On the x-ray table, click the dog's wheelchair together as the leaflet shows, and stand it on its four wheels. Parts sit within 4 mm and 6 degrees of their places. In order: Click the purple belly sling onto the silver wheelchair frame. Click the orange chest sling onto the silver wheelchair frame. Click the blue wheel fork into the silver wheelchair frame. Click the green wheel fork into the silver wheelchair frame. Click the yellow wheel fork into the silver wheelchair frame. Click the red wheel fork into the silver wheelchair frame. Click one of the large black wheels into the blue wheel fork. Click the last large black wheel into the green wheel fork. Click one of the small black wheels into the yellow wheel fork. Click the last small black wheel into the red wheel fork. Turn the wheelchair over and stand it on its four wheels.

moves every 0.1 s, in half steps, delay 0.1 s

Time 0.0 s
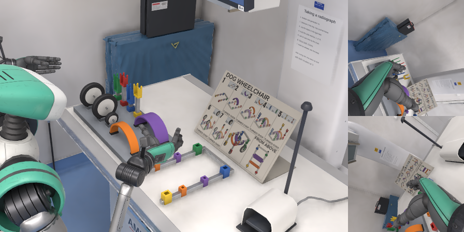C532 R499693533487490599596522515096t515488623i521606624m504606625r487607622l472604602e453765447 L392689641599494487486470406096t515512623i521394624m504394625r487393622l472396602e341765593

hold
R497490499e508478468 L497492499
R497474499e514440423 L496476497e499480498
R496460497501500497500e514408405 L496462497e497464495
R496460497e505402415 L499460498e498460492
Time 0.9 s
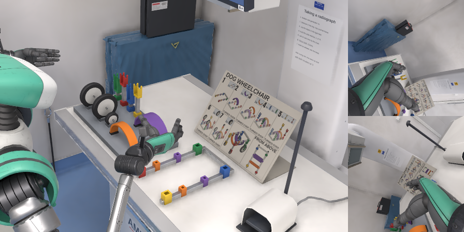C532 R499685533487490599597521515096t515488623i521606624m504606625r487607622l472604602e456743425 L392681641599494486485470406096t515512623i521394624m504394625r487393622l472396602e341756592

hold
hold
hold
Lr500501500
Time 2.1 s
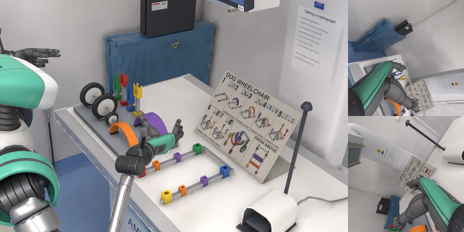C532 R499685533487490599597522515096t515488623i521606624m504606625r487607622l472604602e457742424 L392681641599494487485470406096t515512623i523394624m506394625r490460568l478462563e341756592

Ll500499497 B501501491
B502504474
B504507456
B505508444
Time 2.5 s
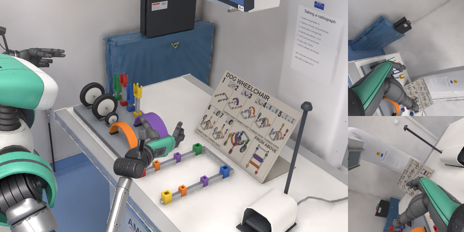C532 R501685526494490599597522508096t515488623i521606624m504606625r487607622l472604602e451742421 L401681641598494480479470407096t515512623i523394624m506394625r490460566l478461560e347756596

B505509440
B505508445
B504506458
B502503477
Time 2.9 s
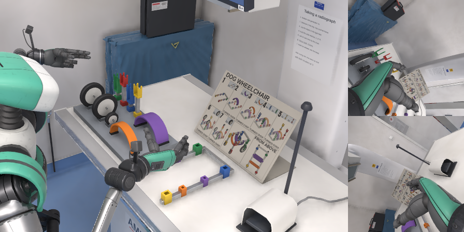C532 R504685511509490599597522493096t515488623i521606624m504606625r487607622l472604602e438742414 L423681640593494465465470411096t515512623i523394624m506394625r490460566l478461560e363756603

hold
hold
hold
hold
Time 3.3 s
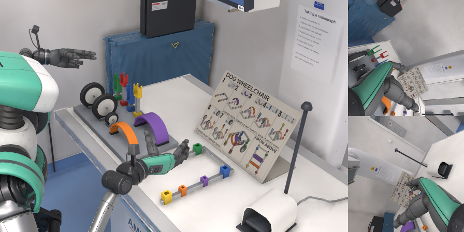C532 R504685509511490599597522492096t515488623i521606624m504606625r487607622l472604602e437742413 L425681639593494464464470412096t515512623i523394624m506394625r490460566l478461560e364756604

hold
hold
L503500501
L512500500503504501500
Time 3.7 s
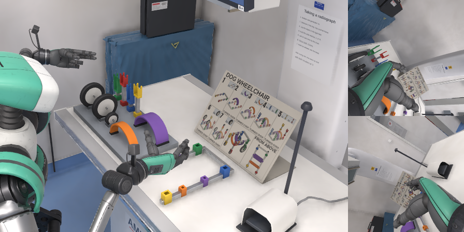C532 R504685509511490599597522492096t515488623i521606624m504606625r487607622l472604602e437742413 L425681639593494464464470412096t515512623i523394624m506394625r490460566l478461560e364756604

L524502498505508504500e513496511
L537504497507510505500e521494518
L549504498510512506500e525492520
L562506495512514509500e528490526
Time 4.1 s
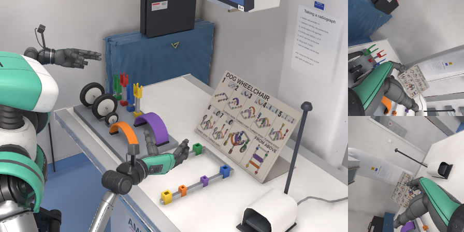C532 R504685509511490599597522492096t515488623i521606624m504606625r487607622l472604602e437742413 L432682639590499457458473413096t515512623i523394624m506394625r490460566l478461560e367755607

L572506490516518512500e534484529
L581510485519520514500e538482531
L590514480523522517500e539478533
L596520474527522519500e542476534
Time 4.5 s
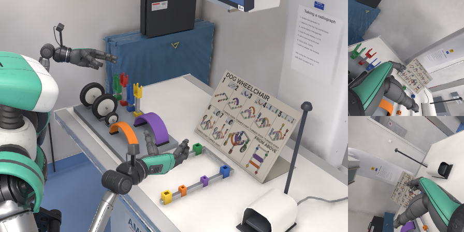C532 R504685509511490599597522492096t515488623i521606624m504606625r487607622l472604602e437742413 L449685635582515445448480417096t515512623i523394624m506394625r490460566l478461560e375752614

L599522468532522521500e543472536
L600528465536522523500e543468536
L596534463538522527500e542464534
L591542463541522528500e538460531
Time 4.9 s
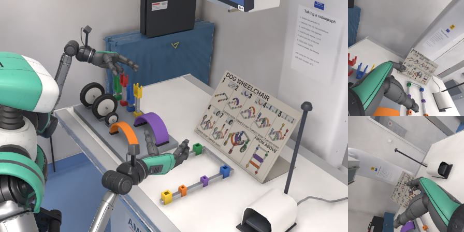C532 R504685509511490599597522492096t515488623i521606624m504606625r487607622l472604602e437742413 L466690629570539439438489422096t515512623i523394624m506394625r490460566l478461560e382747619

L584550467543520528500e534460529
L576556472544518530500e532458528
L564560480545518532500e528458526
L553564489547516531500e523458524
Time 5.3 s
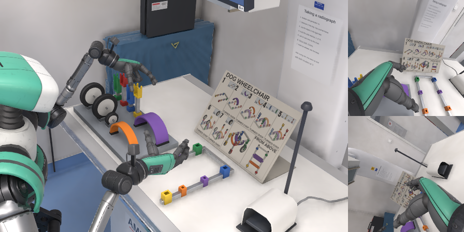C532 R504685509511490599597522492096t515488623i521606624m504606625r487607622l472604602e437742413 L484704623546573450428498431096t515512623i523394624m506394625r490460566l478461560e391736627

L543566499547514531500e517460523
L532564508544512530500e513462520
L523560517541510528500
L513556523538508527500
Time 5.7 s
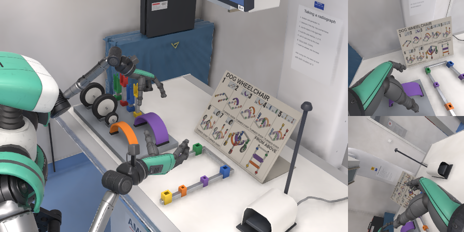C532 R504685509511490599597522492096t515488623i521606624m504606625r487607622l472604602e437742413 L491719625523594473422501438096t515512623i523394624m506394625r490460566l478461560e394728631

L506550527532506525500
L501542527528504521500e501474511
L498534526524504519500e499476510
L497524523519504514500e499482507
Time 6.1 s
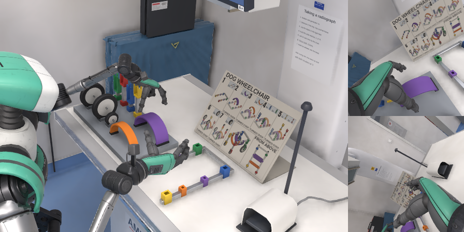C532 R504685509511490599597522492096t515488623i521606624m504606625r487607622l472604602e437742413 L491728632505600494419501441096t515512623i523394624m506394625r490460566l478461560e394722634

L497518515513502511500e500490504
L499510510507500505500
L499502503504500503500
hold
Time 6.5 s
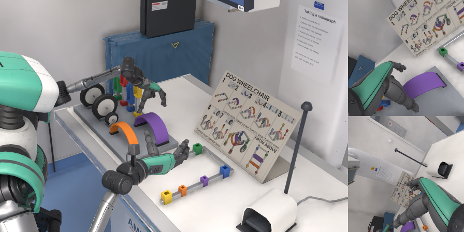C532 R504685509511490599597522492096t515488623i521606624m504606625r487607622l472604602e437742413 L490731635500600500419500442096t515512623i523394624m506394625r490460566l478461560e395721634

hold
L500500500
Lt500498501i500505501m500502500
L499510498t500493501i500508501m500508500
L499522494501502497500t500489501i500507501m500512500
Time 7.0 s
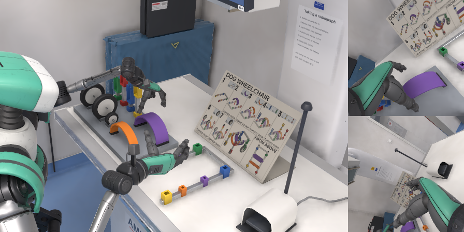C532 R504685509511490599597522492096t515488623i521606624m504606625r487607622l472604602e437742413 L490732634500600500418500442096t515509624i523400625m506397625r490460566l478461560e394721634

L500532496t500493501i501505500m500505500
L499536498502502499500t500495500i501504500m500505500
L498534501t500489501i500505501m500505500r500500499l501500499
L500526500t499500500i500501500m500501500r501500500l501500500
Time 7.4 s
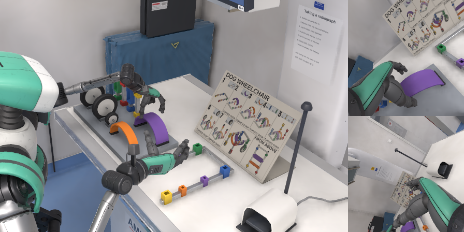C532 R504685509511490599597522492096t515488623i521606624m504606625r487607622l472604602e437742413 L490739634501600501418501443077t515498625i524406626m506406625r490460566l478461560e391723634

L500514500t500492500i500504500m500504500r500500499l501500499
Lt500503499i500500499m500499500r500500501l500501500
L500500500
Li500498500
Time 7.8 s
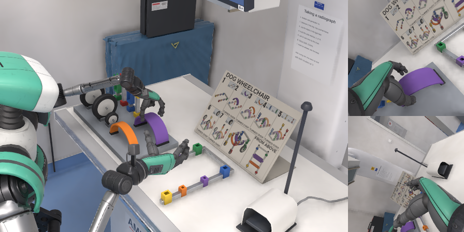C532 R504685509511490599597522492096t515488623i521606624m504606625r487607622l472604602e437742413 L490741634501600501418501443075t515497624i524408625m506407625r490460566l479461560e390723634

Lt500498500i500503500m500502500
Lt500494500i500506500m500505500l500499500
Li500505500r500500499
Lt500495500i500505500m500505500
Lt500495500i500505500m500505500
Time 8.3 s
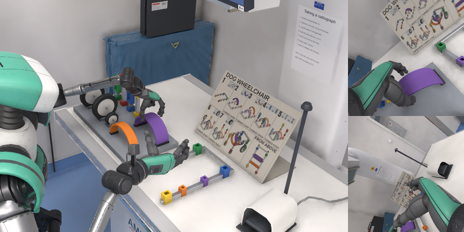C532 R504685509511490599597522492096t515488623i521606624m504606625r487607622l472604602e437742413 L490741634501600501418501443066t515493624i524413625m506411625r490460566l478461560e390723634

Lt500495500i500505500m500505500
Lt500495500i500505500m500505500
Lt500501500i500501500m500505500
Lt500501500m500501500
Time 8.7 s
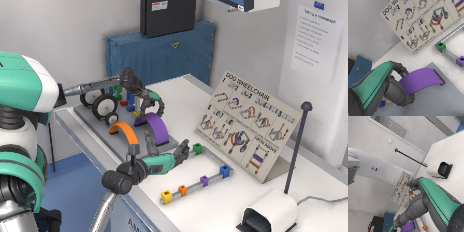C532 R504685509511490599597522492096t515488623i521606624m504606625r487607622l472604602e437742413 L490741634501600501418501443058t515490624i524417625m506417625r490460566l478461560e390723634

Lt500491500i500504500m500503500l501500499
Lt501481498i499508499m500506498r500500497l501500497
Lt502474497i499512499m500510498
L500498500t502476497m500511498r500500497l501500497
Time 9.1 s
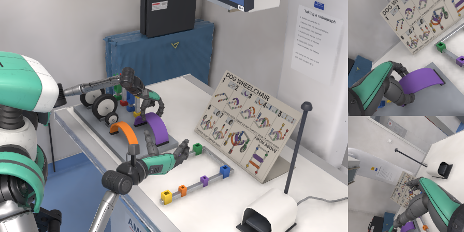C532 R504685509511490599597522492096t515488623i521606624m504606625r487607622l472604602e437742413 L490741634501600501418501443055t515488624i524418625m506418625r490460563l479461557e390723634

R505500488500504500500 L500484500t502476496i499513499m500512498r500500497l501500498
R510500474500508500500 L500466500l500500498
R514498460500510500500 L503448494r500500497l500500498
R517498452500512500500 L511438483
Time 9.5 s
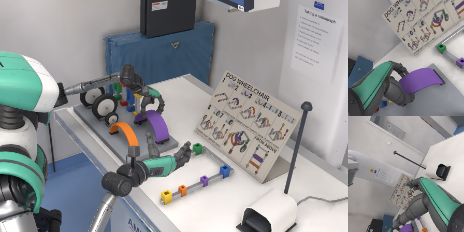C532 R506685505515490598597522487096t515488623i521606624m504606625r487607622l472604602e435742411 L490735634501600501418501443055t515488625i524418625m506418625r490460560l479461554e393722634

R521500443500516500500 L529448458t501476496r500499497l500499498
R521500435500518500500 L546466435
R520500434500518500500 L558484419498500501500
R518500433500518500500 L560494414r500499499l500499499
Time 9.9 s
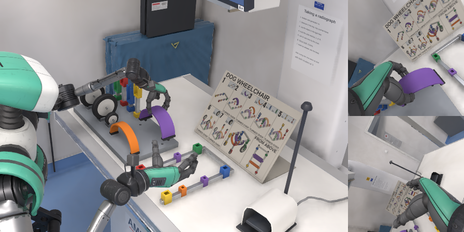C532 R511685492527490596595521476096t515488623i521606624m504606625r487607622l472604602e429741407 L499727622501600501418501443054t515487625i524418625m506418625r490459558l479460552e408723629

R515500432500518500500 L560498414
R511500434500518500500 L558500415
R509500442500516500500 L558500415r499499499l500499499
R507500450502514499500 L560500414
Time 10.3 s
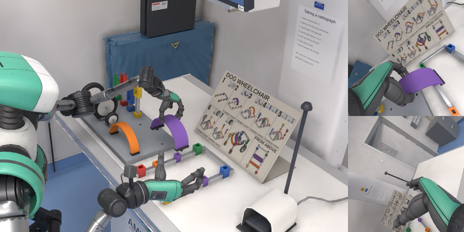C532 R514685478538490592591521464096t515488623i521606624m504606625r487607622l472604602e422742405 L512727604500600500418500443054t515487625i524418625m506418625r490458557l478458551e425724619

R505500460502510499500 L561500416
R504500470500508500500 L559500417
R502498483 L553506422
L546514431
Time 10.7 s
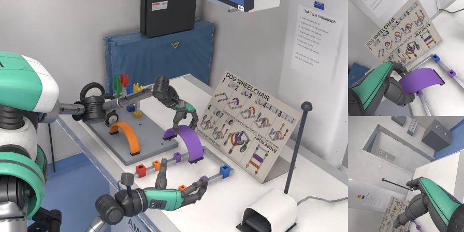C532 R515685471544490589589521459096t515488623i521606624m504606625r487607622l472604602e420743405 L524728587500600500418500443054t515487625i524418625m506418625r490458556l478458551e437722606

L534522449
L522522469500500500500e513498482
L508516486
hold
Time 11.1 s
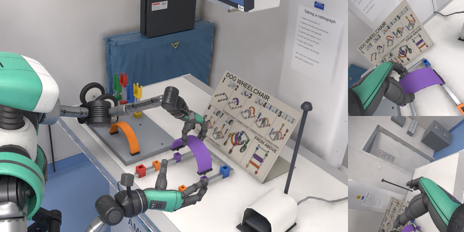C532 R515685471544490589589521459096t515488623i521606624m504606625r487607622l472604602e420743405 L530732579500600501418500443054t515487625i524418625m506418625r490458556l478458551e441721601

hold
hold
L500502500
L500506500500498500500
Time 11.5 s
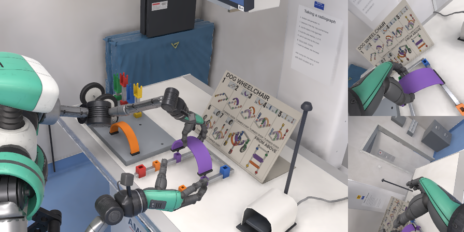C532 R515685471544490589589521459096t515488623i521606624m504606625r487607622l472604602e420743405 L530732579500600500418501443054t515487625i524418625m506418625r490458556l478458551e441722601

L500512500
L500516500
L500520500
L500518500
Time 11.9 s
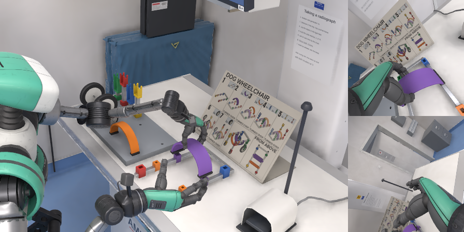C532 R515685471544490589589521459096t515488623i521606624m504606625r487607622l472604602e420743405 L530735579500600500418500442054t515487625i524418625m506418625r490458556l478458551e441723601

L500510500
hold
hold
L498502501t503471494i499516498m499515497r500499500
L498506501t504455485i498525495m499523493
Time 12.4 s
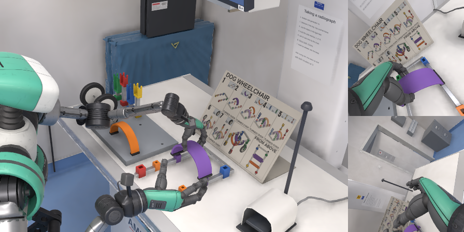C532 R515685471544490589589521459096t515488623i521606624m504606625r487607622l472604602e420743405 L530737579500600500418500442054t515487625i524418625m506418625r490458556l478458551e440724601

L498512501t505448480i498529493m499526491
L500516500t506447479i497530493m500528491
L500522500501500502500
L502530499
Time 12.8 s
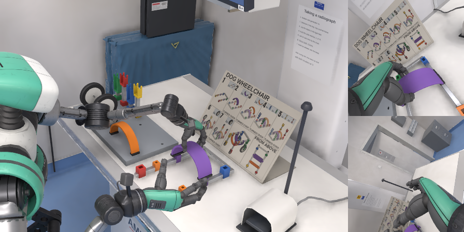C532 R515685471544490589589521459096t515488623i521606624m504606625r487607622l472604602e420743405 L530738579501600501418501442053t515487625i524419625m506419625r490457556l478458551e439725601

L502536499
L500542500
hold
hold
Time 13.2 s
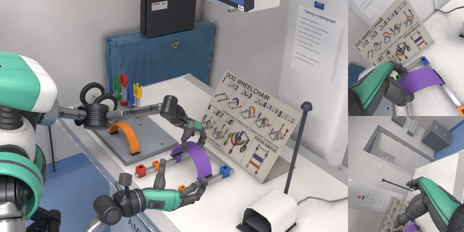C532 R514685471544490589589521459096t515488623i521606624m504606625r487607622l472604602e420743405 L530739579502600501418502442053t515487624i523419625m507418625r490457556l478458551e439725601

L502528499
L502516499
L502514499
hold
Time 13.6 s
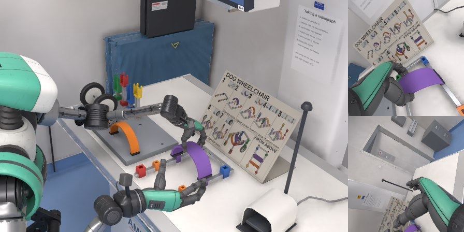C532 R515685471544490589589521459096t515488623i521606624m504606625r487607622l472604602e420743405 L530739579501600501418501442053t515487624i523419625m507419625r490457556l478458551e440725601

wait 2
L502512499t504458487i498522496m499521494
L502510499t501485498i500508499m500507499
L502506499t500501500i500499500m500499500
L500504500t500501500
